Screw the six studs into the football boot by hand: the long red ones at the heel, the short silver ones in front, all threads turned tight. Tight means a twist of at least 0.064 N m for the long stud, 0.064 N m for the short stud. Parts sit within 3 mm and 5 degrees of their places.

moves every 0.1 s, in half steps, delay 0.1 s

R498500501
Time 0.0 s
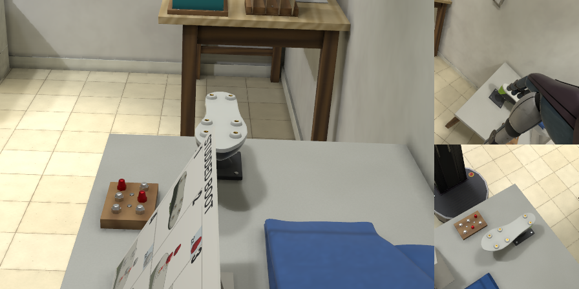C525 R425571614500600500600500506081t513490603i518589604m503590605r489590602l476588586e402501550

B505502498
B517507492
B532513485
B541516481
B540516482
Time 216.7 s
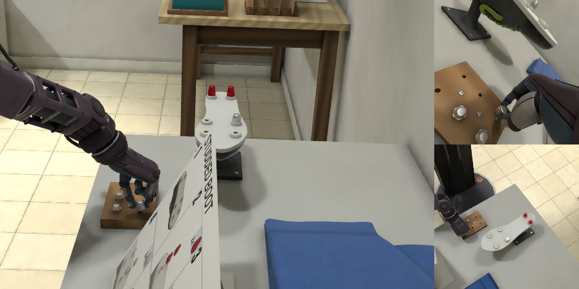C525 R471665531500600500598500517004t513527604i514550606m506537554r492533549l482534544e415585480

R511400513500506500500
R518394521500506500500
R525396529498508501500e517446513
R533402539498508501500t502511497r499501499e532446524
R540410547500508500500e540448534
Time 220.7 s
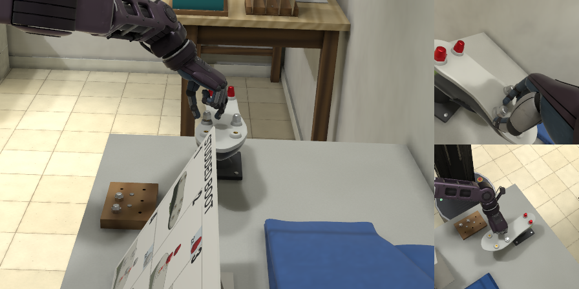C525 R500634561501600500600499500015t513520604i513558605m506536558r491534551l482534546e439570507

Rt500501500r500500502l501500501
R497496503i499499500r500500502l501500501
Rl500500501
Rl500500501
Rl500500501
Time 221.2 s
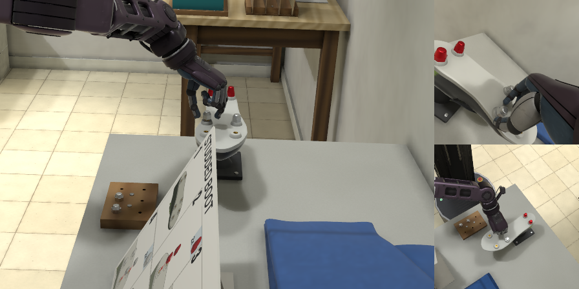C525 R499634561501600500600499500014t513521605i512558605m506536562r492534555l482533549e439570507

hold
Rt500506500i500495500
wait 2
Rt500505500i501495500
Rt500501500i501495500
hold
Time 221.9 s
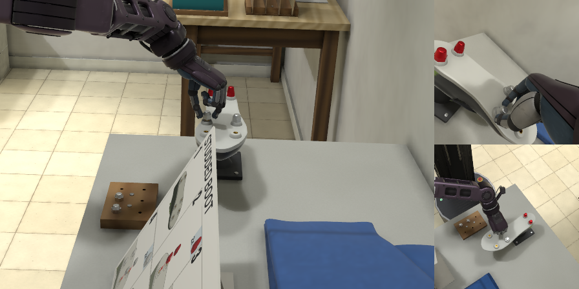C525 R499634561501600500600499500006t513526605i513553605m506536562r492534555l482533550e439570507

Rt500505499
Rt501511497i501493497m500500499r500500499l500500499
Rt502516495i502489496m500500497r500500497l501500498
R498500501i502488495
Rt502515495i502487496m500500497l501500498
Rt501515495m500500497r500500498l500500498
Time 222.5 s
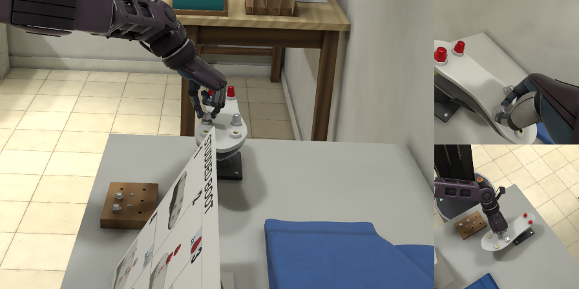C525 R499634561501600500600499500003t513528605i514551605m506536560r492534553l482533548e439570507

Rr500500498
Rm500500497r500500498l500500498
hold
Rm500500497r500500498l500501498
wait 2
Rm500501498r500501499l500501499
hold
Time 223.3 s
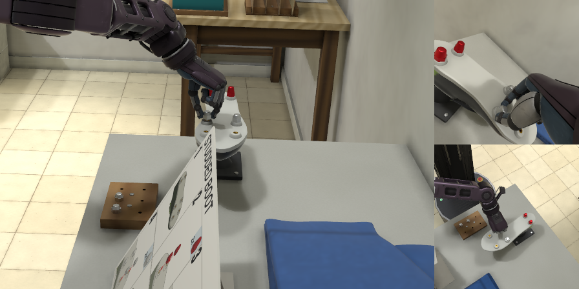C525 R499634561501600500600499500004t513527605i514550606m506537553r492534549l482535544e439570507

hold
hold
Ri501487495r500501499l500500499
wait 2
Rt501507498i502493498m500500501r500499501l500500501
Rt500496500i500504500m500500502r500499502l500500502
Rt499496500i502505500r500499503
Rt495497500i505503500m500500502l501499502
Rt491501500i509499500m500500502r500500502
Rt489504500i510496500r500500502l501499502
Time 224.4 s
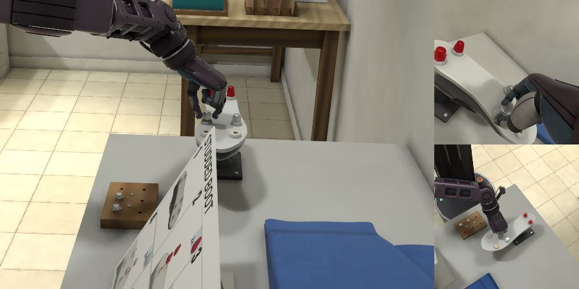C525 R499634561501600500600499500009t512524605i515554605m506538555r492534550l481535545e439570507

Rt493506500i507494500m500500502
Rt500509500i500492499
Rt508512499i495488497r500500501
Rt512514497i493486495
Rt513509498i495491496m500500501
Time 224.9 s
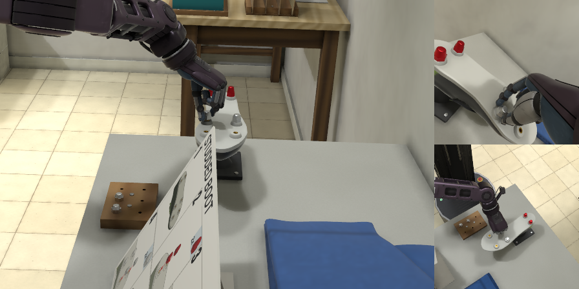C525 R499634561501600500600499500000t503531605i523546605m506537557r492534552l482534547e439570507

Ri495491496r500500501
Rt512510498l500500501
Rt511512496
Ri496489495
Rt510514495i497488495
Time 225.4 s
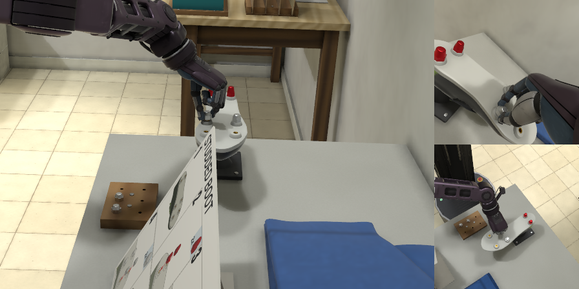C525 R499634561501600500600499500002t507528606i519548605m506537558r492534553l482534547e439570507

Rt509515494
Rt508516494i499486495
hold
Rt503500500i497502500
Rt502497500i499505500
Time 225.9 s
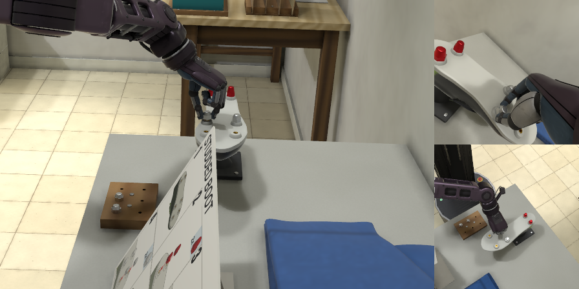C525 R499634561501600500600499500004t513527605i514550606m506537558r492534553l482534548e439570507

Rt501496500
Rt497497500i503503500
Rt492500500i508500500
Rt488504500i511497500
Rt489506499i509495499
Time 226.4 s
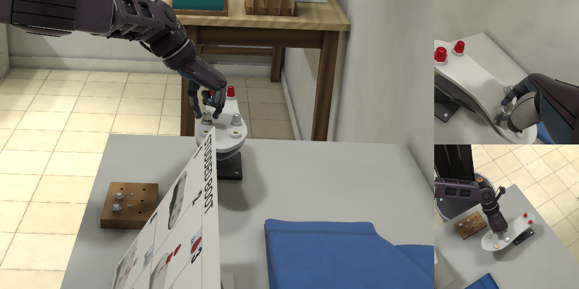C525 R499634561501600500600499500010t511523605i516554606m506538558r492534553l482534548e439570507

Rt496508499i503493499
Rt505511499i497489498
Rt511514498i494486496
Rt513509499i495490497
hold
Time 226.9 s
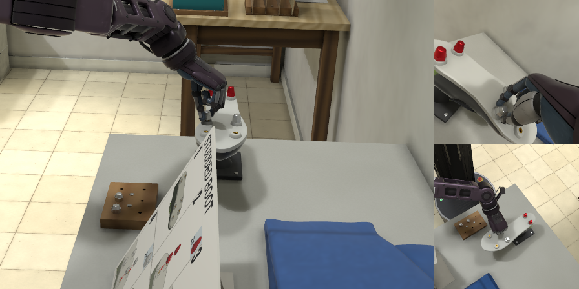C525 R499634561501600500600499500000t503531605i522546605m506538558r492534553l482534548e439570507

Rt512509498i495490496
Rt511511497
Rt511512496i496489495
Rt511514495i497488494
hold
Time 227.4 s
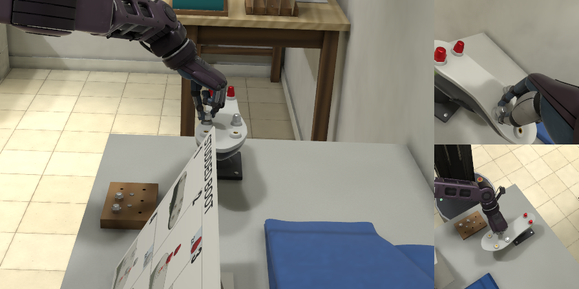C525 R499634561501600500600499500002t507528605i519548606m506538558r492534553l482534548e439570507

Rt510515494i498487494
Rt508516494
Rt503500499i497501500
Rt502498500i499503500
Rt502496500i499505500
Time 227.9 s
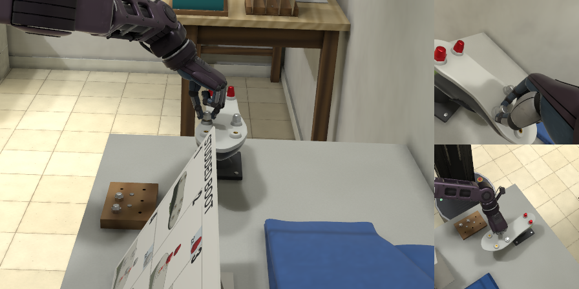C525 R499634561501600500600499500005t512527605i513550606m506538558r492534553l482534548e439570507

Rt499497500i501504500
Rt494499500i505502500
Rt490502500i510498500
Rt489505500i511495500
Rt494507500i507493500
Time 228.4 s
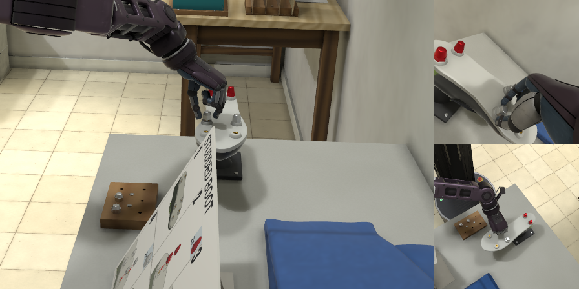C525 R499634561501600500600499500010t508524605i518554606m506538558r492534553l482534548e439570507

Rt501510499i499491498
Rt509513498i494487496
Rt511514497i493486495
Rt512509499i495491497
Rt512509498
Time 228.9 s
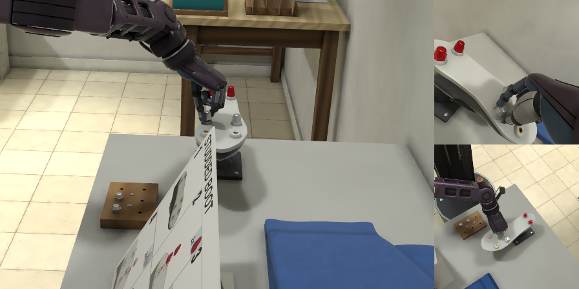C525 R499634561501600500600499500000t504531605i521546605m506538558r492534553l482534548e439570507

Rt512510497i497490496
R499500503t511512496i497489495
Rt510514495
Ri497488494
Rt509516494
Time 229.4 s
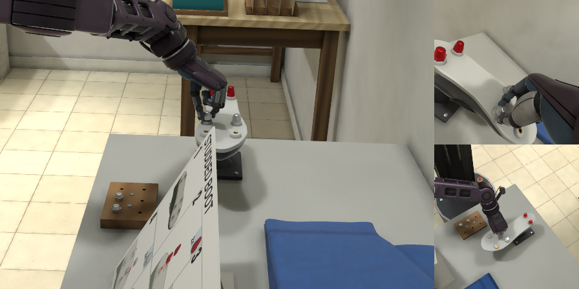C525 R499634561501600500600499500003t509528605i518548606m506538558r492534553l482534548e439570507

hold
hold
Rt503499499i497503500
Rt503496500i497505500
Rt502496500i498505500
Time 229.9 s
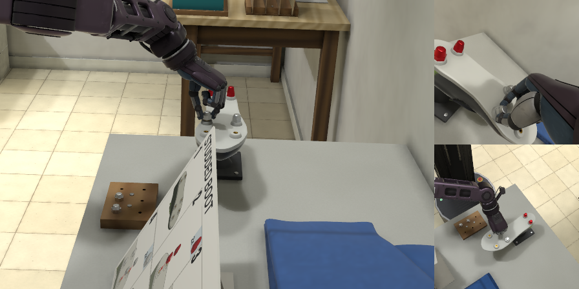C525 R499634561501600500600499500004t511527605i515550605m506538558r492534553l482534548e439570507

Rt497498500i503503500
Rt491501500i508500500
Rt488504500i511496500
Rt491506500i508494500
Rt498508499i502492499
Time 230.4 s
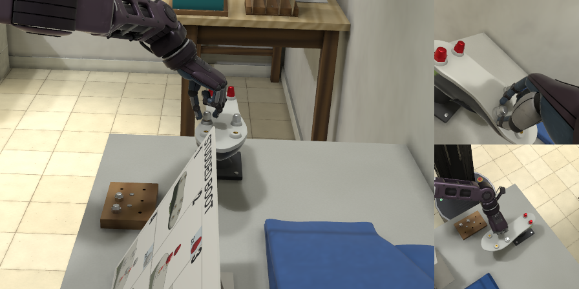C525 R499634561501600500600499500008t506524605i521553606m506538558r492534553l482534548e439570507

Rt507512498i496489497
Rt511514497i493486495
Rt513510499i495490497
Ri496491497
Rt512510498
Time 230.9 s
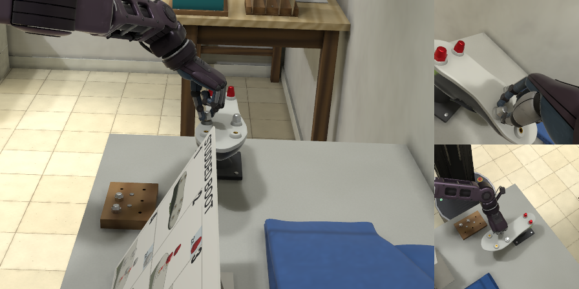C525 R499634561501600500600499500000t504530605i520547605m506538558r492534553l482534548e439570507

Rt511512496i496490495
Rt510513496i496489495
Rt510514495
Rt509516494
Ri499487495
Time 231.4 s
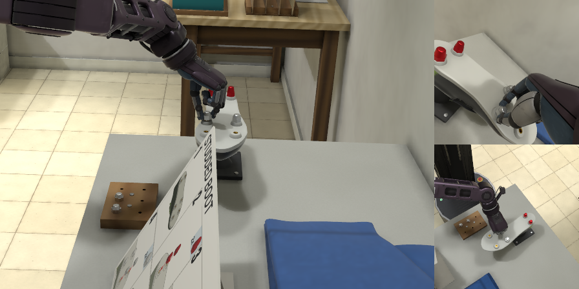C525 R499634561501600500600499500004t510527606i516549606m506538558r492534553l482534548e439570507

Ri500486495
Rt502500500i498501500
Rt501497500i499504500
Rt501496500i499505500
Rt498497499i502504499
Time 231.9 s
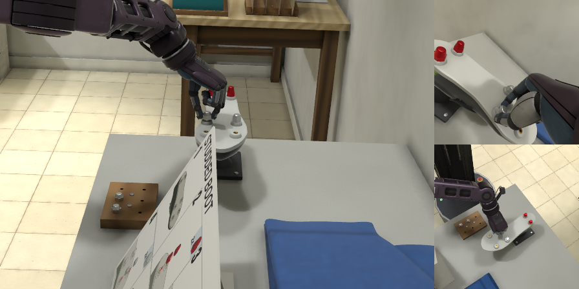C525 R499634561501600500600499500006t513525605i513551606m506538558r492534553l482534548e439570507

Rt493500500i507501500
Rt489503500i511497500
Rt489506500i510495500
Rt495507499i505493499
Rt503510499i498490498
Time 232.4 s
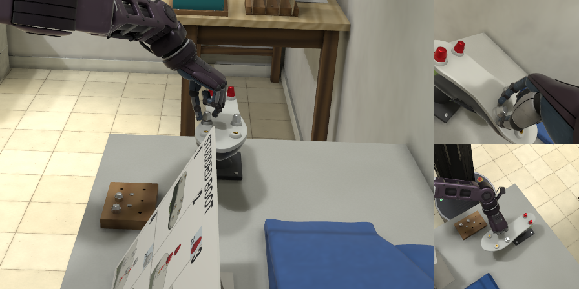C525 R499634561501600500600499500007t504525605i523552606m506538558r492534553l482534548e439570507

Rt510513498i494487496
Rt511514497i493487495
Rt512509499i495491497
Rt512510498
Rt512511497i497491496
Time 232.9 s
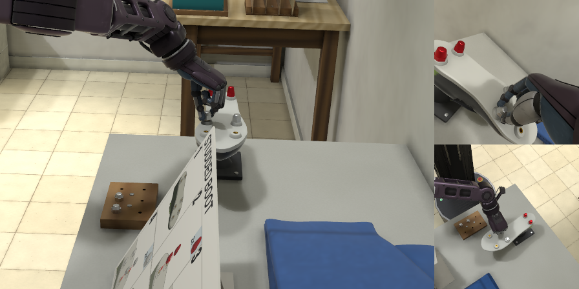C525 R499634561501600500600499500000t504530605i520546605m506538558r492534553l482534548e439570507

Ri497489495
Rt511514495i497488494
Ri497488494
Rt509516494
Ri498487495
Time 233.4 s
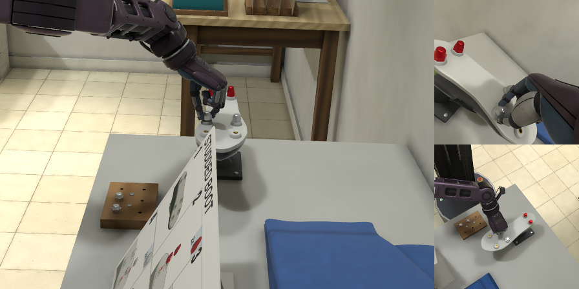C525 R499634561501600500600499500003t509527605i518548605m506538558r492534553l482534548e439570507

Rt507517494
Rt502499499i498503500
Rt502496499i499505500
Rt500496500i501505500
Rt495498500i504503500
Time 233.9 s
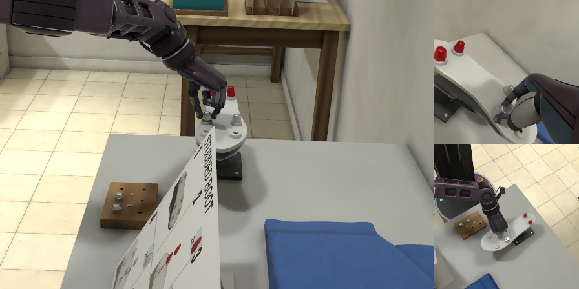C525 R499634561501600500600499500007t513525605i513552605m506538558r492534553l482534548e439570507

Rt490502500i509499500
Rt488505500i511495500
Rt492507500i508494500
Rt500509500i501492499
Rt508512499i495488497
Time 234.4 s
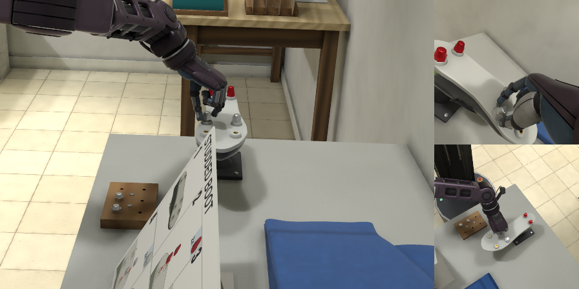C525 R499634561501600500600499500005t502527605i524551606m506538558r492534553l482534548e439570507

Rt512514497i493485495
R499500503t513509498i495491497
hold
Rt512510498i495491496
Rt511512496i496490495
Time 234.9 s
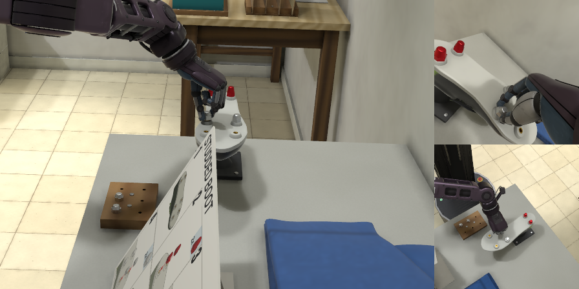C525 R499634561501600500600499500000t505529605i521546606m506538558r492534553l482534548e439570507

hold
Rt510515495
Rt509516495i498487495
Rt509516494
hold
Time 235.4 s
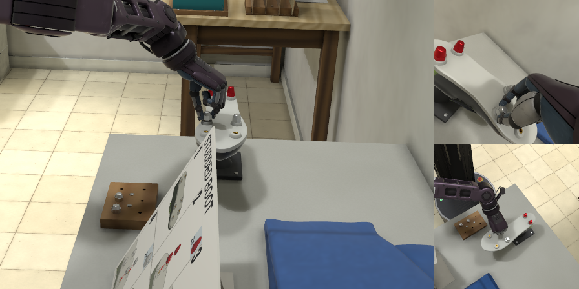C525 R499634561501600500600499500003t509527605i517549606m506538558r492534553l482534548e439570507

Rt503500499i498502500
Rt502497500i499505500
Rt501496500i499505500
Rt498498500i503503500
Rt492500500i507500500
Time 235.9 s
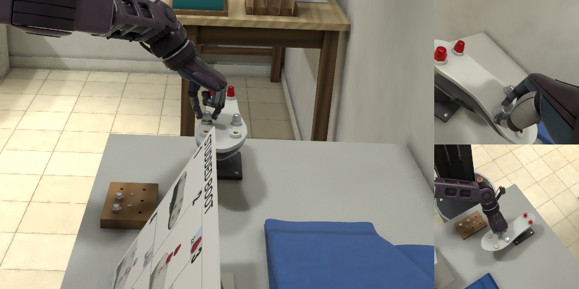C525 R499634561501600500600499500008t513524605i513553606m506538558r492534553l482534548e439570507

Rt489504500i511497500
Rt489506500i510495500
Rt496508499i504493499
Rt505511498i497489497
Rt511514497i493486495
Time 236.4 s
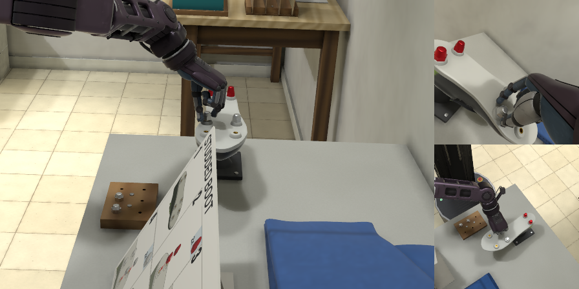C525 R499634561501600500600499500003t501528605i525550606m506538558r492534553l482534548e439570507

Rt513509499i494490497
hold
Rt512509498
Rt511511496i497490495
Rt511513496i497489495
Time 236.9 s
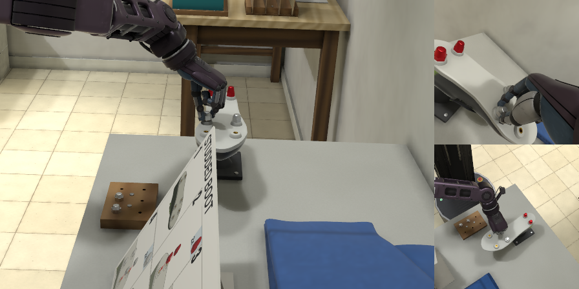C525 R499634561501600500600499500001t506529606i520547606m506538558r492534553l482534548e439570507

Rt511514495i497488494
Rt510515495
Rt509516494i498487494
Ri499486495
Rt503500499i497501500
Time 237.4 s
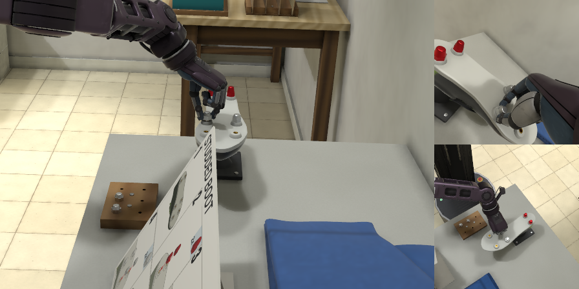C525 R499634561501600500600499500004t510527605i516549605m506538558r492534553l482534548e439570507

Rt503498499i499504500
Rt502496500i499505500
Rt499497500i501504500
Rt494499500i506502500
Rt489503500i510498500
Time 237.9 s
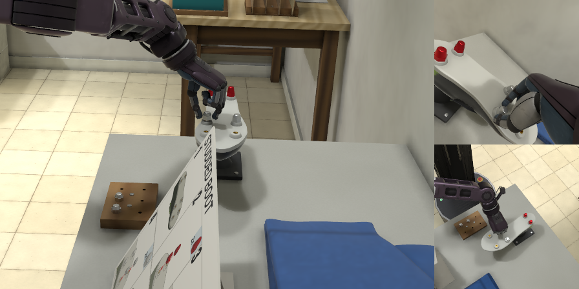C525 R499634562501600500600499500010t514523605i513554606m506538558r492534553l482534548e439570507

Rt489506500i511495500
Rt493507500i506494500
Rt502510499i500491498
Rt509513498i494487496
Rt512514497i493486495
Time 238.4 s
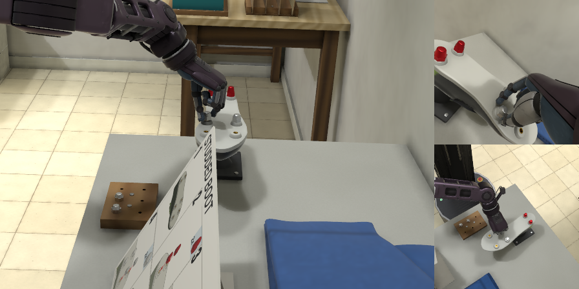C525 R499634561501600500600499500001t502529605i524548605m506538558r492534553l482534548e439570507

Rt512509499i495491497
Rt512509498
Rt512510497
Rt511512496i496489495
Rt511513495
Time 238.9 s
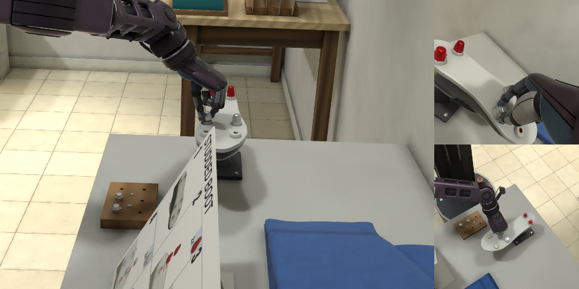C525 R499634561501600500600499500001t506529605i520547606m506538558r492534553l482534548e439570507

Rt511514495
Rt510516494
hold
Ri499486494
Rt503499500i497503500
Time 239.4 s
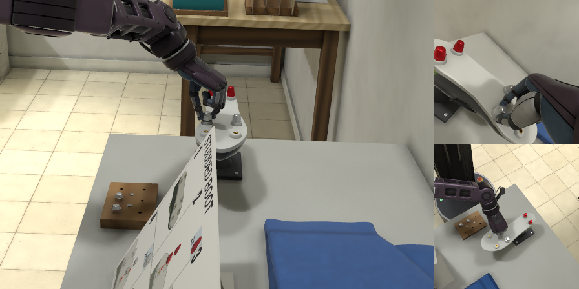C525 R499634561501600500600499500004t511527605i516549606m506538558r492534553l482534548e439570507

Rt503496500i497505500
Rt501496500i500505500
Rt497498500i504503500
Rt491501500i508500500
Rt488505500i511496500
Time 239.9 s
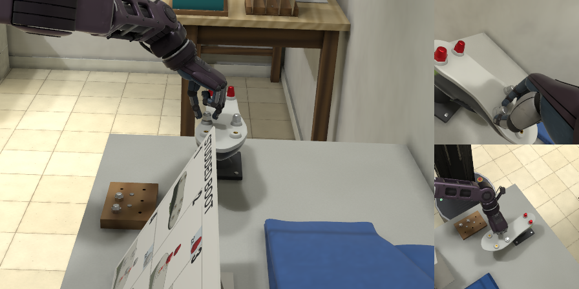C525 R499634562501600500600499500010t513523605i514554606m506538558r492534553l482534548e439570507

Rt491507500i508494500
Rt498508499i502492499
Rt507512498i496489497
Rt511514497i493486495
Rt513509499i495490497
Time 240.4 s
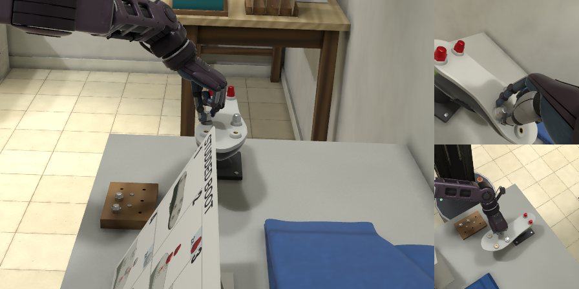C525 R499634561501600500600499500000t503530605i523546605m506538558r492534553l482534548e439570507

Rt512509498
Ri496491496
Rt511512496i496490495
Ri496489494
Rt510514495
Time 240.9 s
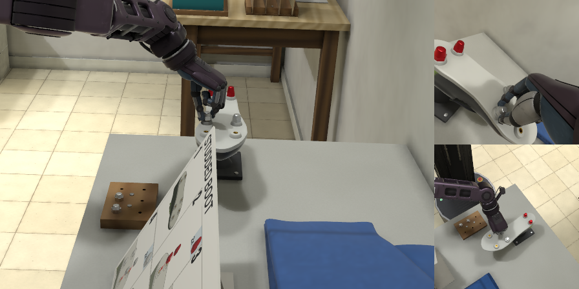C525 R499634561501600500600499500002t507528606i519548606m506538558r492534553l482534548e439570507

Rt510515495
Rt509516494i499487495
hold
Rt503500499i498502500
Rt501497499i498504500
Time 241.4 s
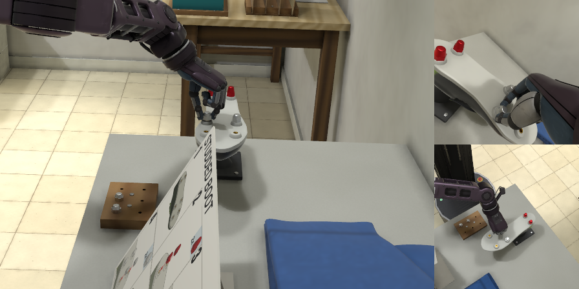C525 R499634561501600500600499500004t512527605i514550606m506538558r492534553l482534548e439570507

Rt501496500i499505500
Rt498498500i501504500
Rt493500500i506501500
Rt489503500i510497500
Rt489506500i510495500
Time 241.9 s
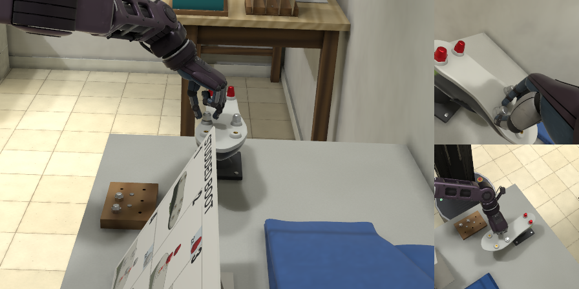C525 R499634562501600500600499500010t511523605i515555606m506538558r492534553l482534548e439570507

Rt495507500i506493500
Rt504510499i499490498
Rt510513498i494486496
Rt511514497i493486495
Rt512509498i495491496
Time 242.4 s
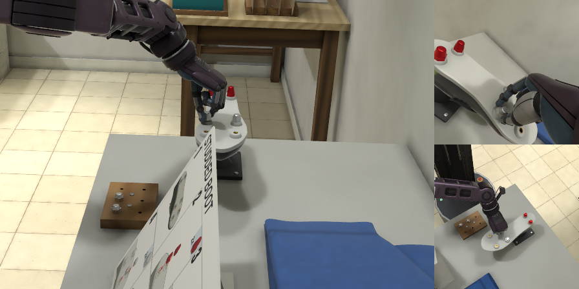C525 R499634561501600500600499500000t503531605i523545605m506538558r492534553l482534548e439570507

hold
Rt513510497
Rt512512496i497490495
Rt511514496i496489495
Rt510515495
